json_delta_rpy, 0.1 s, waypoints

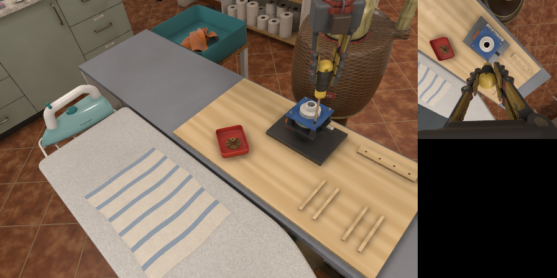R 576 -7 292, 0 1 -100, -38 92 1, 31. Camera 1192 33 747, -56 -35 -75, -41 90 -12

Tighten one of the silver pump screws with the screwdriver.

{"arm": {"position": {"x": 2.0, "y": -0.3, "z": 1.1}, "rotation": {"roll": -0.3, "pitch": -0.6, "yaw": 56.0}, "grip": 0.16}}
